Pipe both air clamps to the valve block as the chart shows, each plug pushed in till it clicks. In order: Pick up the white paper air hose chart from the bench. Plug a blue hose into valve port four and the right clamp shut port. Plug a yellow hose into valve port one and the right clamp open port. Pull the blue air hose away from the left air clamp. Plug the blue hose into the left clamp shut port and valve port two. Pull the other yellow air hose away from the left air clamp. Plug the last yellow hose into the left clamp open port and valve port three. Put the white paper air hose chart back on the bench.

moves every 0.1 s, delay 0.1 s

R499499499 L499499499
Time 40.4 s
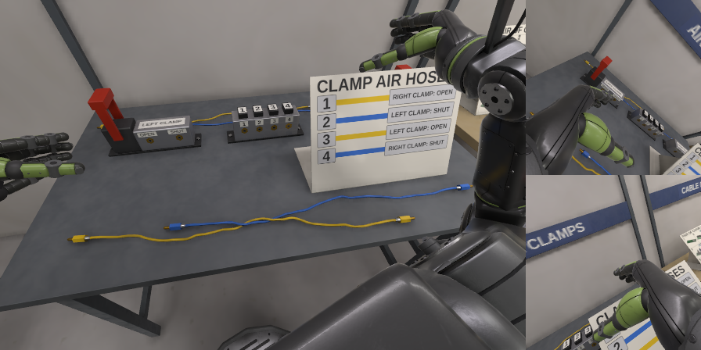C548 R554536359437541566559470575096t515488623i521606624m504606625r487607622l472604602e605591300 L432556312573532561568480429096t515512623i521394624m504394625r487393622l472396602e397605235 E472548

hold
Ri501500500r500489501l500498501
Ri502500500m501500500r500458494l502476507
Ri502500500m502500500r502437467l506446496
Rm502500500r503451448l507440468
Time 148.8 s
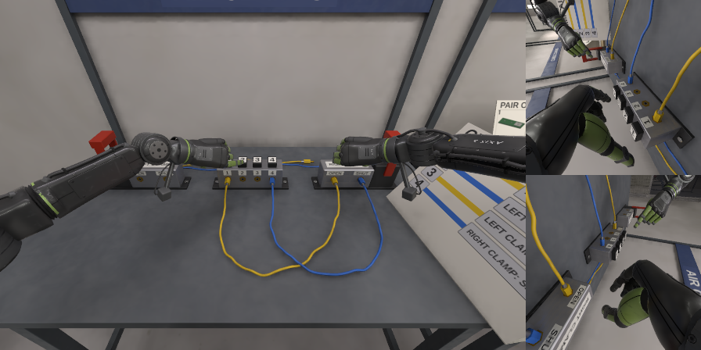C537 R561594392498559581400501497015t515526624i515568625m506544574r490540566l479539559e609535290 L472595392508559581400499510071t515512623i515394624m507457574r490460566l479461559e400566297 E500537

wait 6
Rt500497501i500505501
Rt499486502i499516502
Rt500473501i500528500
Rt500469498i500529497
Rt501476497i501520497
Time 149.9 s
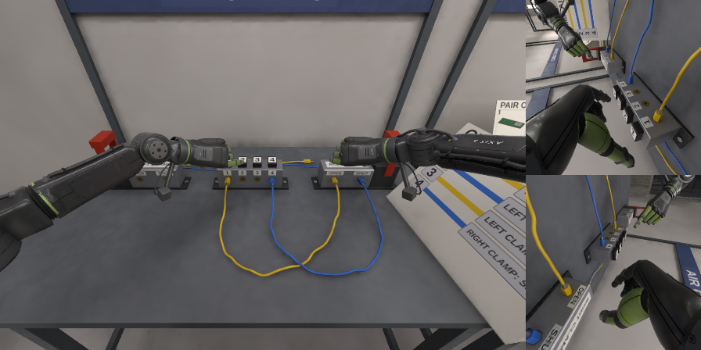C537 R561594392498559581400501497038t515512626i514585627m506544574r490540566l479539559e609535290 L472595392508559581400499510071t515512623i515394624m507457574r490460566l479461559e400566297 E500537

Rt500487497
Ri500503499
hold
hold
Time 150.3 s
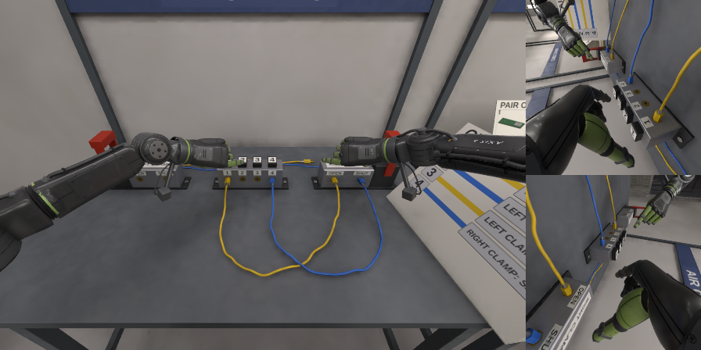C537 R561594392498559581400501497071t515488623i515604624m506544574r490540566l479539559e609535290 L472595392508559581400499510071t515512623i515394624m507457574r490460566l479461559e400566297 E500537

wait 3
B501500500
B506501500
B515503500
B525505500
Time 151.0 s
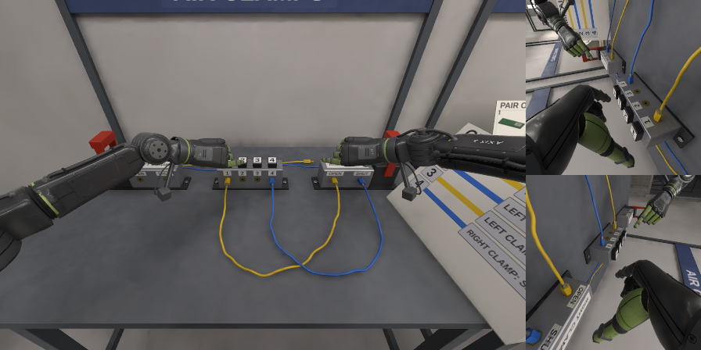C537 R561594392498559581400501497071t515488623i515604624m506544574r490540566l479539559e608535291 L472594392508559581400499510071t515512623i515394624m507457574r490460566l479461559e400566298 E500537

B535507500
B542508501
B547509501
B550510500
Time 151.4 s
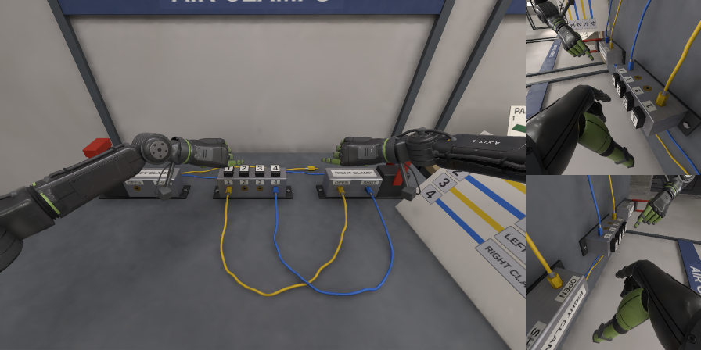C537 R561594393498559581400501497071t515488623i515604624m506544574r490540566l479539559e608535291 L472595392507559581400499510071t515512623i515394624m507457574r490460566l479461559e400566298 E500537

B552510500
B552510500
B550510501
B545509501
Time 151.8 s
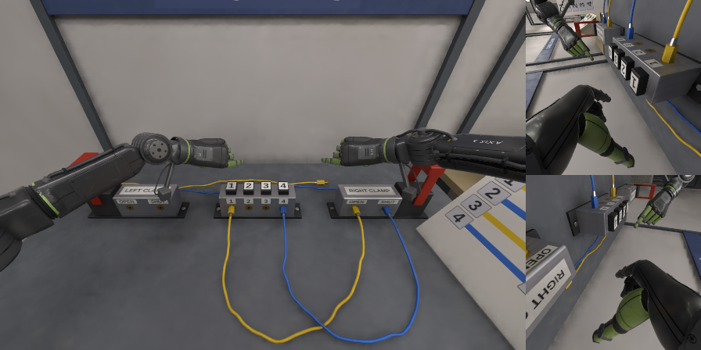C537 R561594392498559581400501497071t515488623i515604624m506544574r490540566l479539559e609535290 L472595392508559581400499510071t515512623i515394624m507457574r490460566l479461559e400566297 E500537

B537507500
B529506500
B520504500
B510502500
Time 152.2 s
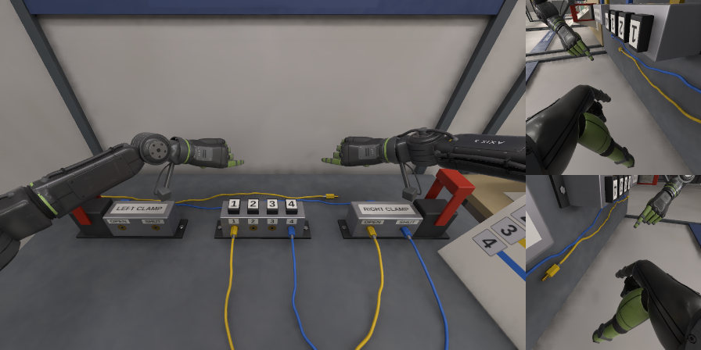C538 R561594391498559581400501497071t515488623i515604624m506544574r490540566l479539559e609535288 L472595391508559580400500510071t515512623i515394624m507457574r490460566l479461559e400565295 E500537

hold
hold
hold
hold
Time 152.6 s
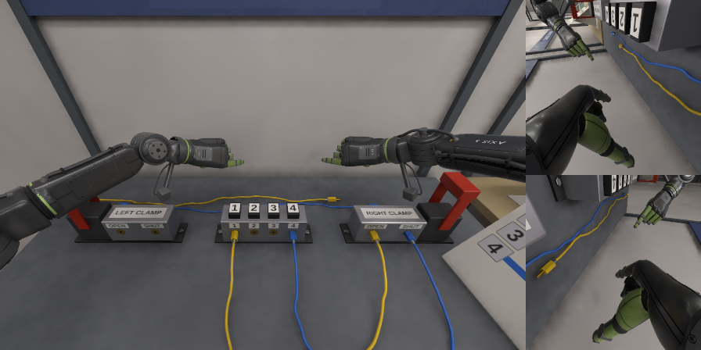C537 R561593392498559581400501497071t515488623i515604624m506544574r490540566l479539559e609535289 L472594391508559581400499510071t515512623i515394624m507457574r490460566l479461559e399565296 E500537

hold
hold
hold
hold
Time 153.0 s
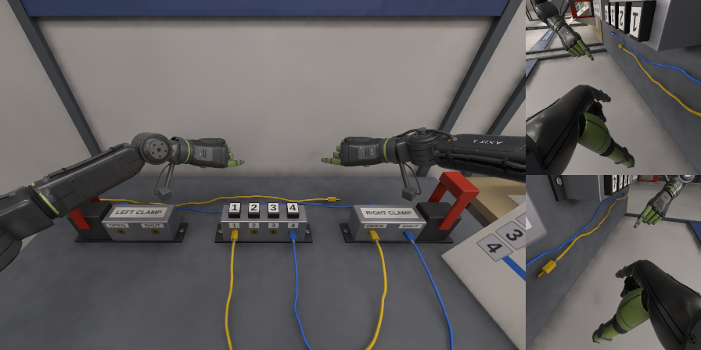C537 R561594392498559581400501497071t515488623i515604624m506544574r490540566l479539559e609535290 L472595392508559580400500510071t515512623i515394624m507457574r490460566l479461559e400566297 E500537

hold
hold
hold
hold
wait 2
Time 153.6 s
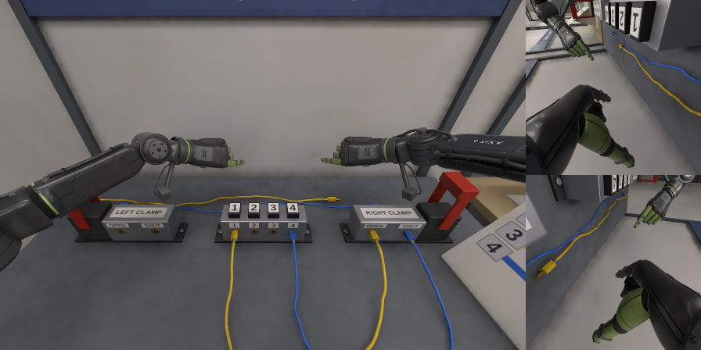C537 R561594392498559581400501497071t515488623i515604624m506544574r490540566l479539559e609535290 L472595392508559581400499510071t515512623i515394624m507457574r490460566l479461559e400566297 E500537

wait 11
R499496501501501500500
R498492504502503501500
R496486508503506502500
R495480512504510503500
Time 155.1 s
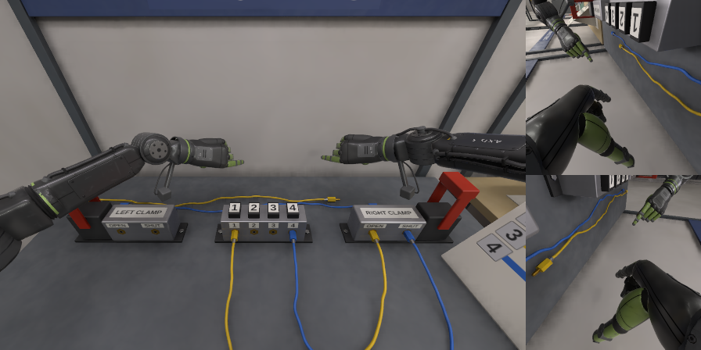C537 R561592394500558582400500500071t515488623i515604624m506544574r490540566l479539559e608535290 L472595392508559581400499510071t515512623i515394624m507457574r490460566l479461559e400566297 E500537

R495475515505513503500
R497472516505515503500
R498468515505517504500
R500466514505519505500
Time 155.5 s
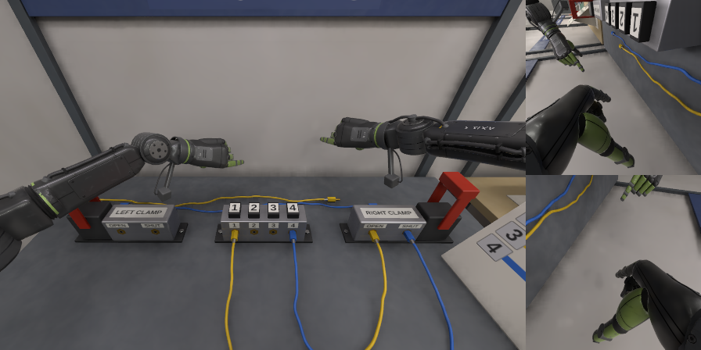C537 R560582401514553584402494520071t515488623i515604624m506544574r490540566l479539559e605531291 L472595392508559581400499510071t515512623i515394624m507457574r490460566l479461559e400566297 E500537

R502466511505522504500e485483503
R505466507505524503500e485483502
R508469501503526503500e483481502
R513478497499526507500e485484501
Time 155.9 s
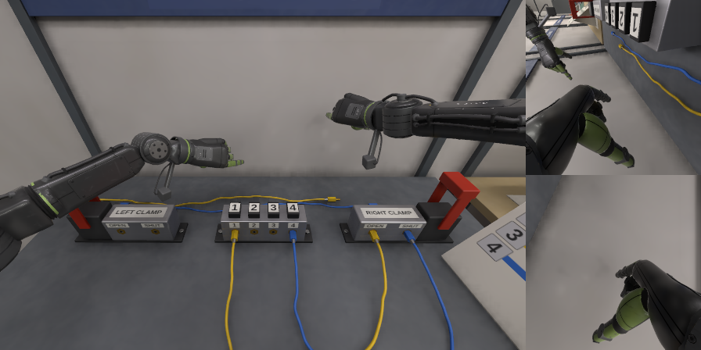C537 R563567405539549578415487550071t515488623i515604624m506544574r490540566l479539559e599522292 L472595392508559581400499510071t515512623i515394624m507457574r490460566l479461559e400566297 E500537

R519500492492525516500e494496502
R523520489488525524500e502505501
R522529486486524527500e505509502
R517530483484522527500
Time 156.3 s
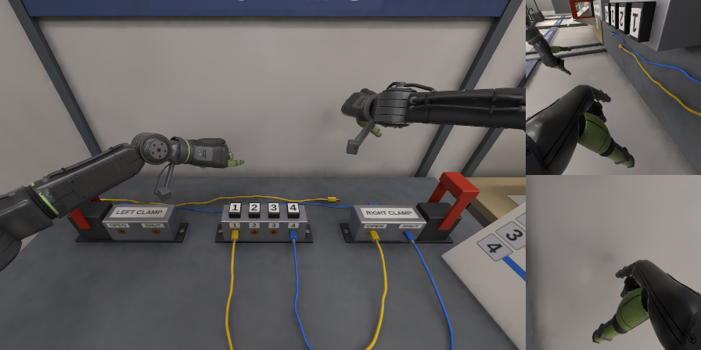C537 R571571401549569553445478580071t515488623i515604624m506544574r490540566l479539559e597519292 L472595392508559581400500510071t515512623i515394624m507457574r490460566l479461559e400566297 E500537

R511528480484521526500
R506525478484519524500
R501523478485517522500
R498520480486515519500
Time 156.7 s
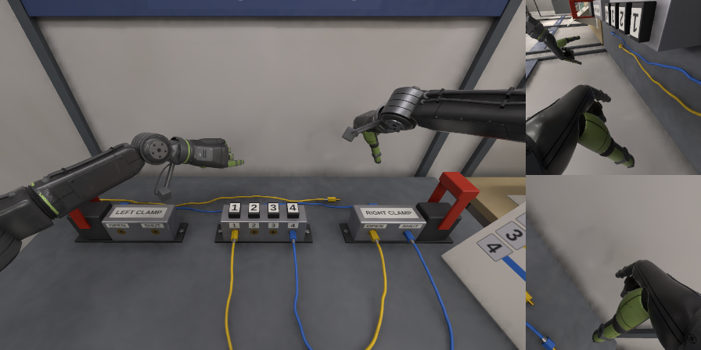C537 R575584391529593521479485597071t515488623i515604624m506544574r490540566l479539559e600523292 L472595392508559581400499510071t515512623i515394624m507457574r490460566l479461559e400566297 E500537

R496516481487513517500e501505502
R496513483488510515500e501503501
R495508486491508512500
R495506489493506509500
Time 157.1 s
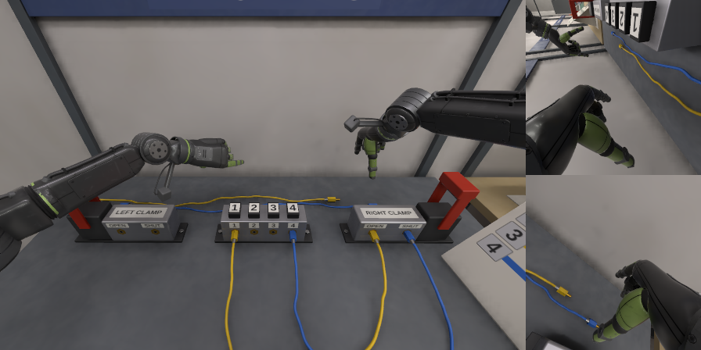C537 R572591383507600499499501600071t515488623i515604624m506544574r490540566l479539559e602525291 L472595392508559581400500510071t515512623i515394624m507457574r490460566l479461559e400566297 E500537

R496503492495504506500
hold
R500499498499500501500
hold
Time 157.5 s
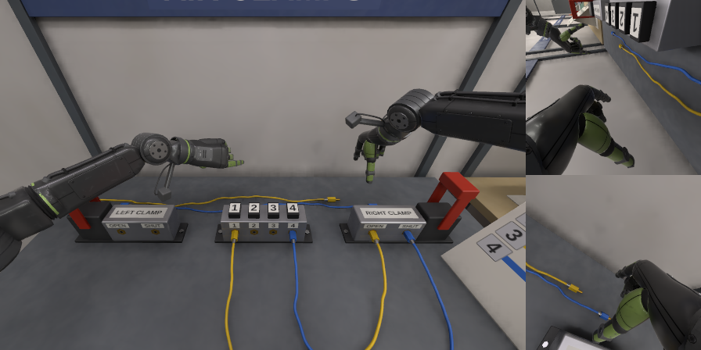C537 R571593381500600493504507600071t515488623i515604624m506544574r490540566l479539559e603527291 L472595392508559581400499510071t515512623i515394624m507457574r490460566l479461559e400566297 E500537

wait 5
R500499498
hold
hold
hold
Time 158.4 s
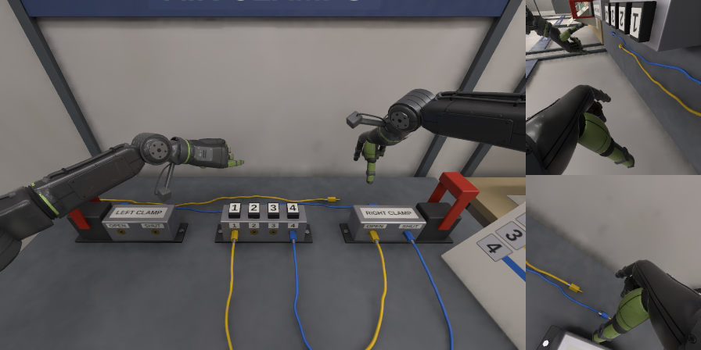C537 R571593380500600493503507600071t515488623i515604624m506544574r490540566l479539559e603527291 L472595392508559581400499510071t515512623i515394624m507457574r490460566l479461559e400566297 E500537

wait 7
Rt500502501i500499501 L500499498500499499500t500497501i500502501
R500501499t500516501i500488501 L498499496497494497500t500485501i500517500
R500504499t500517500 L496500494494488494500t500489501
R500505499t500513498i500487495e501508503 L495499493492485492500t500489500i500513495
R500505499t500508493i500488487e502510503 L495499493492485492500t500492495i501512483
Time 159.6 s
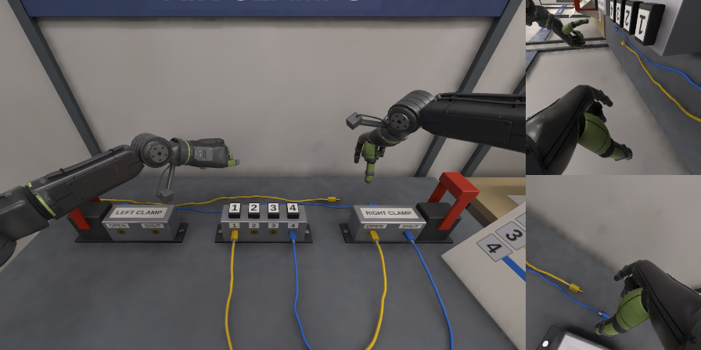C537 R571594381500600493503507600053t515501624i515593625m506544574r490540566l479539559e603527291 L471595390503562578400504501052t515501625i515410625m507457574r490460566l479461559e399564296 E500537

R500505499t501511485i501488483e502509502 L495500494492485492500t500489488i501511485
R500505499t501509485i501490488e501508502 L495500494492484492500t500489483i501509489
R500505499t501510490i501490495e501507502 L494500493492484492500t500491487i501509498
R500505499t501511496i501491499e501507502 L494499493492484492500t501488493i501505499
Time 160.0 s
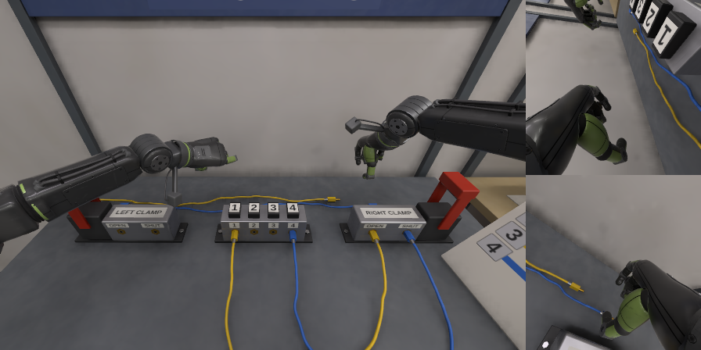C537 R571596381500600493503507600031t516515610i516577609m506544574r490540566l479539559e604530292 L469596388494571570404514477032t516487613i516424608m507457574r490460566l479461559e397563295 E500537

R499504499t501506499i501495500e501507502 L495499494492485492500t501490498i500505500
R500504499i500497500 L495500494492485492500t500496498i501506498m500500499r500500499l500500499
R500504498i500499500 L495501493492485492500t500502500i500502500m499500500r499500500l501500500
R500504499t500501500 L494500493492485492500t500501500
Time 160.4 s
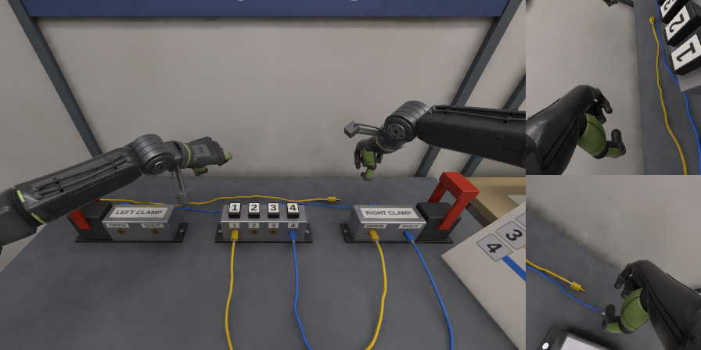C537 R571599381500600493503507600018t517523607i517569608m506544574r490540566l479539559e605533292 L466596385488580559414521454016t517476606i517432607m507457574r490460566l479461559e396564294 E500537

R500504499t499500499i500498499 L494500494492484492500t500499500i500501500r500500501
R500503499t500505498i501494498m500500498r500501499l500500499 L494500494492484492500t501491498i502509497m500500498r500500498l500500498
R499503499t500502500i500498500m499500500r499500500l500500501 L495500494492485492500t501497500i500499500m501500500r501500500l499500500
R499503499t501506499i501496499m500500498r500500498l500500499 L494500494492485492500r500500501l500500501
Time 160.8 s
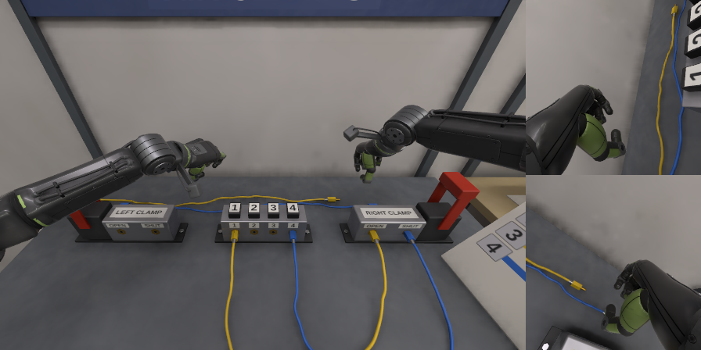C537 R571601381500600493503507600016t517524606i517566607m506544573r490540565l479539559e605534293 L463597382486588545430523433014t517475606i518435606m506457574r490460566l479461559e396566294 E500537

R499503499t500500501i499504501m500500502r500500501l500500501 L494500494492485493500t500502501
R500503499 L493500494492485493500
R500503498m500500502 L493500494492485492500
R500503498 L493501494492484492500
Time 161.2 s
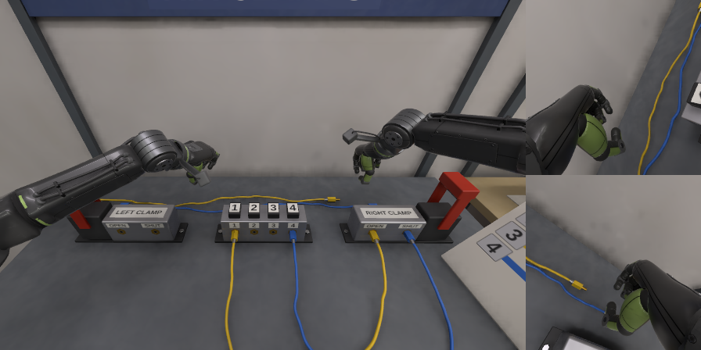C537 R571603381500600493503507600013t517527606i517567607m506543574r490540566l479539559e605535293 L461598380487594531450521416015t517474606i517432607m507457574r490460566l479461560e397566294 E500537

R500502499 L494500494492484492500
R500502499 L494501494492485493500
R500502499 L493502494492485493500
R500503499 L493504494493485493500e501499501
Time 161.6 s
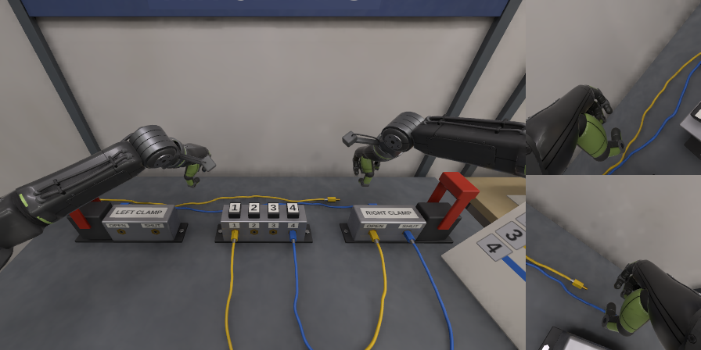C537 R571604381500600493503507600015t517526606i517568608m506543575r490540566l479539560e605536293 L458599377493598517473515405015t517474606i517432607m507457574r490460566l479461560e398567295 E500537

R500503499e500506502 L494512495494488494500
R499502499e501509502 L496519496495492495500
R499501499500501500500e501507501 L498515497
R500500499 L499504499500499500500
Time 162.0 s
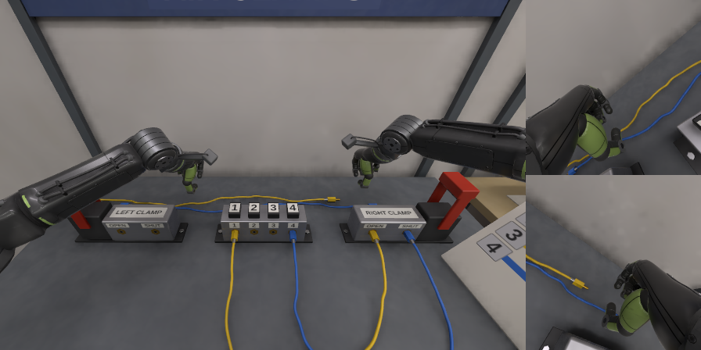C537 R571606381499600493503507600015t517526606i517568608m506543575r490540566l479539560e606538293 L456604375500600507491507401015t517474606i517432607m507457574r490460566l479461560e398568295 E500537

hold
L500499498500500500500
R499501499 L500502499
R498516500 L500517501
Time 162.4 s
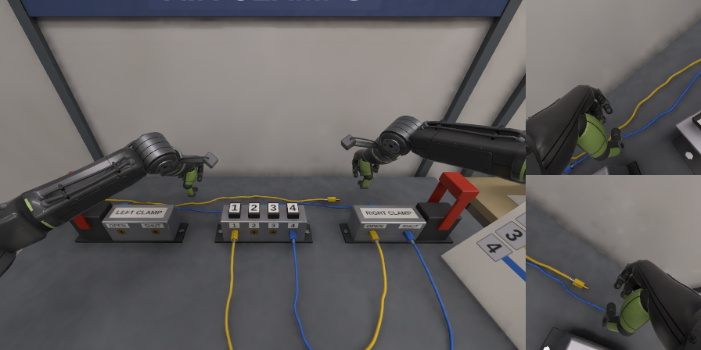C537 R571606381500600493504507600015t517526606i517568608m506543575r490540566l479539560e606538293 L456606375500600507492507401015t517474606i517432607m507457574r490460566l479461560e398569294 E500537

R497532501 L500533503
R497539502 L500540503
R498535502e491515510 L500537503
R498530500 L499531501
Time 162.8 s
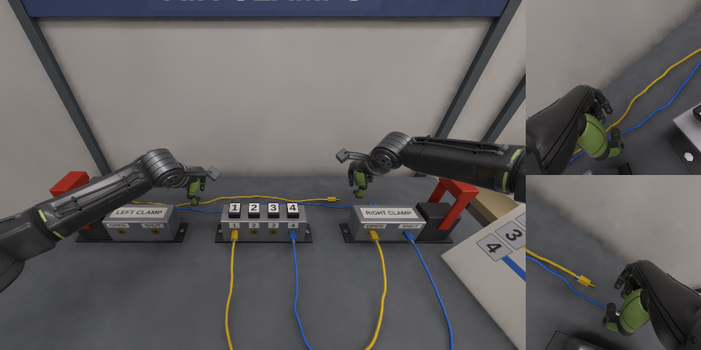C537 R570618382500600493504507600015t517526606i517568608m506543575r490540566l479539560e604544296 L456618376501600506492506400015t517474606i517432607m507457574r490460566l479461560e399574294 E500537

R499524499 L499526499
R500522499 L500523499
R500519499 L501521499e504507500
R499511499 L500512499
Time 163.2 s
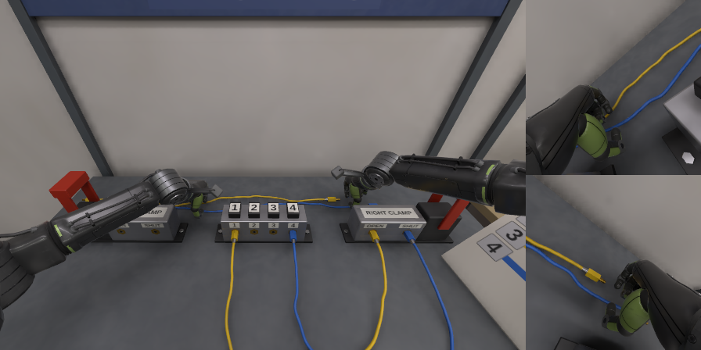C537 R570630382499600493504507600015t517526606i517568608m506543575r490540566l479539560e602549298 L456630377501600507492507401015t517474606i517432607m507457574r490460566l479461560e400580293 E500537

R499504499
L499499499
hold
R500498499 L500499499
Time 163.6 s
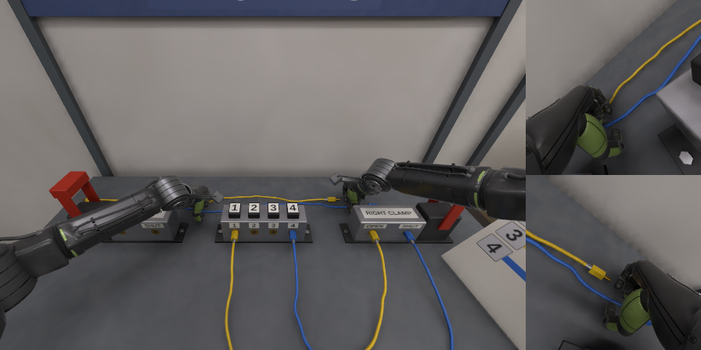C537 R569633382499600493504507600015t517526606i517568608m506543575r490540566l479539560e601551299 L456633377501600507492507401015t517474606i517432607m507457574r490460566l479461560e400581293 E500537

hold
L500499500
L500500500
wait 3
R500500499 L500501499
R500502498 L500502499
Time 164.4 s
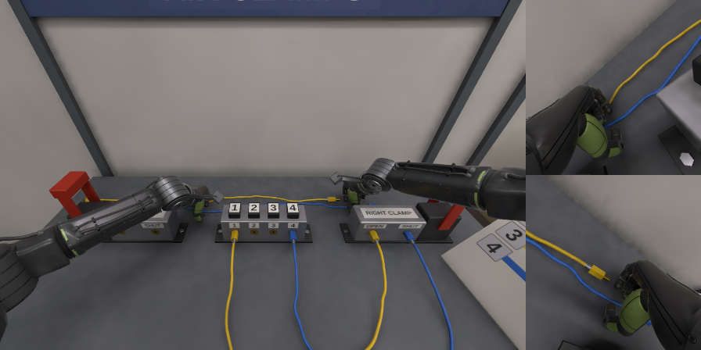C537 R569633382499600493504507600015t517526606i517568608m506543575r490540566l479539560e601551299 L456634377501600507492507401015t517474606i517432607m507457574r490460566l479461560e401581293 E500537

R499503498 L500503500
R499503499500500499500 L500504500
R500505499
Rt501505500i501496501 Lt501496501i500504500
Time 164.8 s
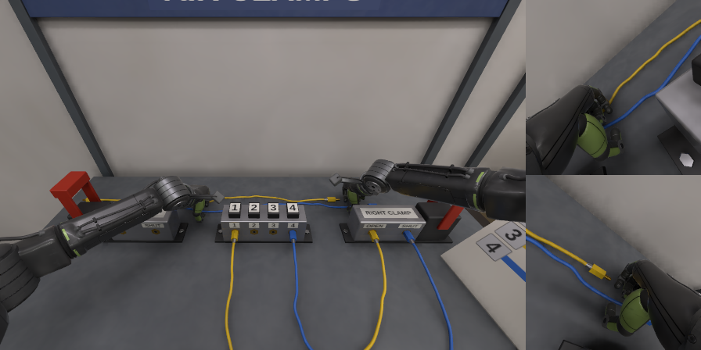C537 R569634382500600493504507600015t517526606i517568607m506543575r490540566l479539560e601551300 L456634377501600507492507401014t517474605i517432607m507457574r490460566l479461560e401581294 E500537

Ri500496501
Li501504500
Ri500496501 Li501504500
Rt500501500i500496501 Li500504500
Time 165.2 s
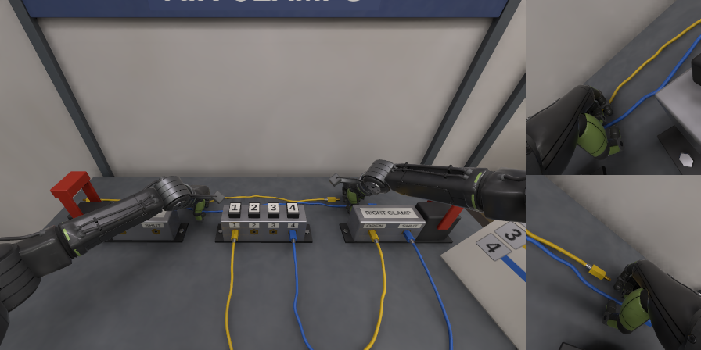C537 R570634383500600494504506600009t518531606i518565607m506543575r490540566l479539560e601552300 L456634378501600507492507401009t517471605i518435607m507457574r490460566l479461560e401581294 E500537

Rt500501500 Lt500498501i500504500
Rt500502500i501496501 Lt500497501i500504500
Rt500503500i500496501 Lt500497501i500504500
Rt500503500i500496501 Lt501497501i501504500
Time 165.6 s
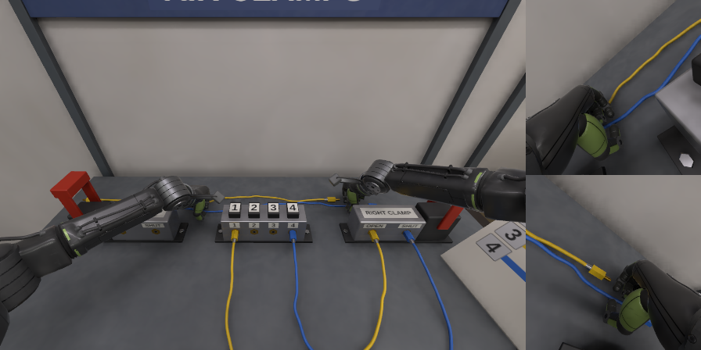C537 R570634383500600494504506600005t518532606i518561607m506543574r490540566l479539560e601552300 L456634378501600507492507401004t517468605i518440607m507457574r490460566l479461560e401581294 E500537

Rt500503500i500496501 Lt501497501i501504500
Rt500503500i500496501 Li500504500
Ri500496501 L499503499t500497501i500504500
R500504497t500497500i500497501 Lt500503501i500504500
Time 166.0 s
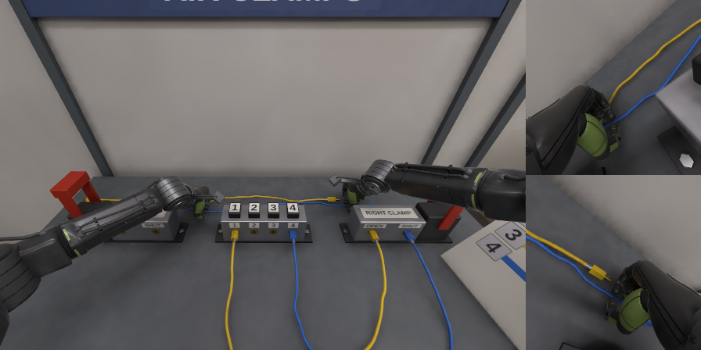C537 R570634383500600494504506600000t518536607i519556607m506543574r490540566l479539560e601552300 L456634378501600507492507401000t517464605i519445607m507457574r490460566l479461560e401581294 E500537

Ri500497501 L499504499i500504500
Ri500496501
Li501504499
Ri500497500
